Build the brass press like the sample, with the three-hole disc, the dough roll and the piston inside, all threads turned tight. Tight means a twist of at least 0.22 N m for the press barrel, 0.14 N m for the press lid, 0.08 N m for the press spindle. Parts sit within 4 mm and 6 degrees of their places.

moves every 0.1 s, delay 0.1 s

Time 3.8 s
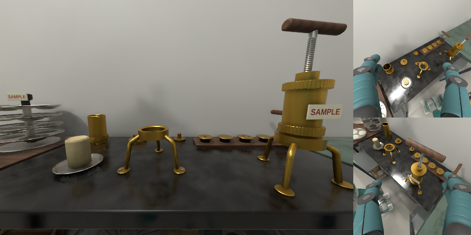C508 R562474284453567557571491570126t500425646i512574647m488574647e634457193 L451445304549559564580500440126t500575645i512426647m488426647e367461273

hold
R500497500 L500498500
R500491499e500494501 L500491499e502493504
R499483499501500500500e500487500 L500483498501500500500e502486505
R499476500e499480499 L500477498e501479503
R499473499e499476499 L499474498e501477500
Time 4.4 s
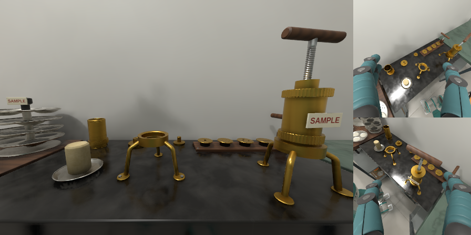C508 R561472283453566558571490570126t500425646i512574647m488574647e634459193 L450444303549559565580501440126t500575645i512426647m488426647e367462274

R500476499500500499500e498476498 L499475499501500500500e500478499
R500481499e498477496 L500480499e499482497
R499484500501500500500e498478494 L500484499e498484496
R499483500e497475493 L500484499e498484496
R499481499e496473493 L500482499e498482495
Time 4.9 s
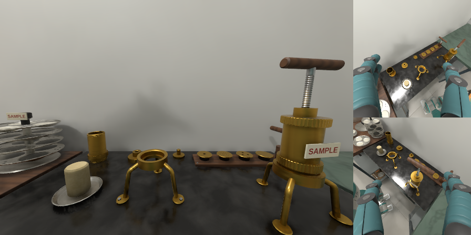C508 R561472281453566558571489569126t500425646i512574647m488574647e632456190 L450443301548558565580501440126t500575645i512426647m488426647e367460272

R500484499e496473493 L500483499500500499500e498483494
R499482499500499500500e495468491 L500482499e497482493
R499480500e491458488 L501480500e497478490
R500483501e488453485 L501483501e496479489
R500488501e483446484 L501486502e496481489
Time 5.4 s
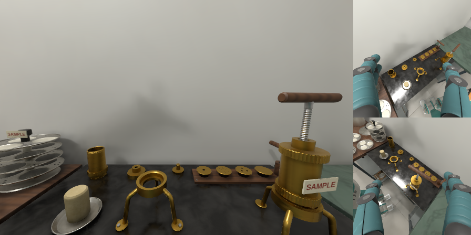C508 R560475279453566558571489570126t500425646i512574647m488574647e629453184 L449446299549558566580501440126t500575645i512426647m488426647e365464266

R501493502499500501500e476437485 L501493503499501501500e496485488
R502501503498500501500 L501500505498501501500e498493494
R502505503e493486500 L501504504
Re500501503
hold
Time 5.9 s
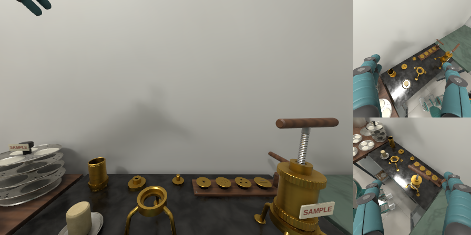C508 R561483280452567557571491570126t500425646i512574647m488574647e620439179 L450454301549560564579500439126t500575645i512426647m488426647e364467262

hold
R506495503503503506500t500504500i500496500m500496500
R515490509507505513500t500512500i500488500m500488500
R524485515511507520500
R531481520513508527500t500510499i500490499m500490499e518561492
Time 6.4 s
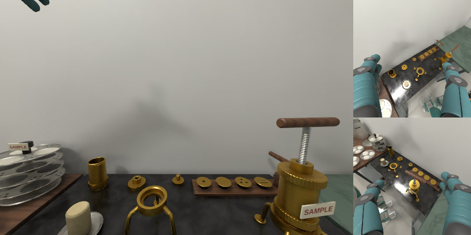C508 R565479282447556564575496566114t500433646i512565647m488565647e624447177 L449453300549559564580500439126t500575645i512426647m488426647e364467262

R535477525514508533500t500507500i500489500m500489500e514565498 Le499499500
R536473529513508535500t500506500i500489500m500489500e510572512
R532470532509507535500t500506500i500488500m500488500e506570525 Le501500501
R525467533504506532500t500506500i500489500m500489500e502547530
R513469532495507523500t500507500i500490500m500490500e502501528
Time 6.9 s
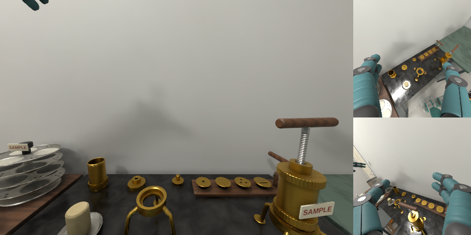C508 R582464298439505579576531557087t500445646i512549647m488549647e631483180 L450453300549559564580500439126t500575645i512426647m488426647e364467262

R500465528488508513500t500508500i500495500m500495500e503461521
R491471519485508503500t500509500i500496500m500496500e501443512
R486485511484508496500t500509500e497443508 L499502500
R485490505485507491500t500502500i500495500m500495500e495455509
R485490503486507490500t500498500i500499500m500499500e496474517
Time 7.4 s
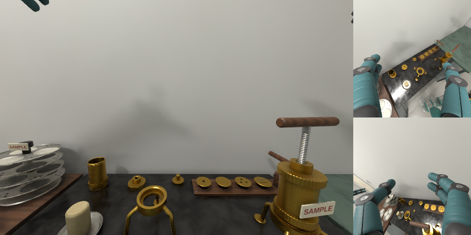C508 R581450309450516585578551537067t500457646i512541647m488541647e631468192 L449453300549559564580500439126t500575645i512426647m488426647e364467262

R484490503486507491500t500502500i500498500m500498500e497489528
R480492504483508489500t500511499i500494499m500494499e495493544
R476491503481509484500t500501500i500500499m500500499e488490560
R472492502480510481500t500500499i500503500m500503500e478485572
R474491500482509482500t500497500e473477562
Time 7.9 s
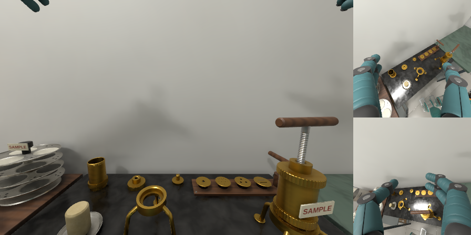C508 R571447311469550581591539510059t500460646i512537646m488537646e628460211 L449453300549559564580500439126t500575645i512426647m488426647e364467262

R478496499485508485500e474475545
R487498498492505490500
R496499498
R501500499499500499500
hold
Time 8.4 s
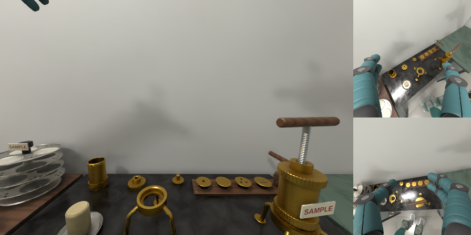C508 R564445311488568573597522495064t500458645i512540647m488540647e618451232 L449453300549559564580500439126t500575645i512426647m488426647e364467262

hold
Re501494494
Re502485486
Re502481482
R500500499e501481482
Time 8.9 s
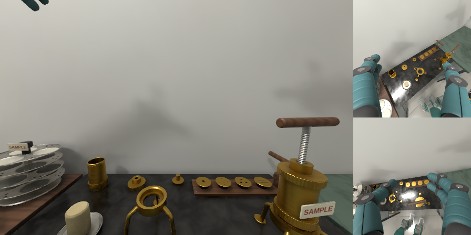C508 R564446311488568572597522495064t500458645i512540647m488540647e618447229 L449453300549559564580500439126t500575645i512426647m488426647e364467262

Re499480483
Re498481484
Re498483485
Re497484487
Re497485487
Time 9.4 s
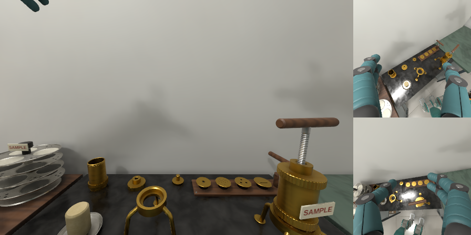C508 R564446311488568572597523495064t500458645i512540647m488540647e617437220 L449453300549559564580500439126t500575645i512426647m488426647e364467262

Re495482486
Re495483488
Re493484490
Re494485490 Le500500501
hold
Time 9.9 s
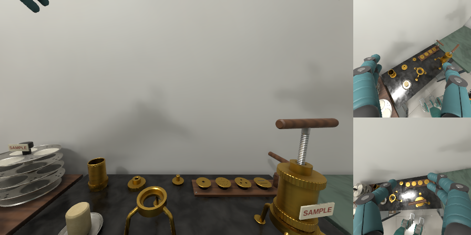C508 R564446311487568572597523495064t500458645i512540647m488540647e615430214 L449454300549559564580500439126t500575645i512426647m488426647e364467262

hold
R501502500
hold
hold
R499509502499501500500 L498507504498498499500t500497500i500504500m500504500
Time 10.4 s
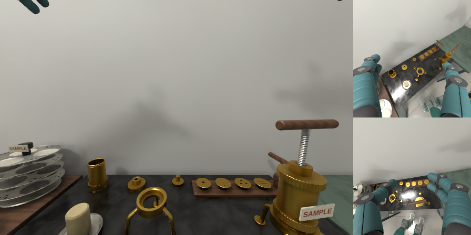C508 R564447310487568572597523496064t500458645i512540647m488540647e614428212 L449454300549559564580500439126t500575645i512426647m488426647e364468262

R498520505497502501500 L496516509495496499500t500488500i500512500m500512500
R497533509495504502500e498503510 L494528515491494498500t500488500i500512500m500512500
R497541512494505503500e497503514 L493535519488492497500t500490500i500511500m500511500
R496548513492506504500e496504519 L492541522485489496500t500493500i500511500m500511500
R495552514490508505500 L491545524481485495500t500494500i500511500m500511500
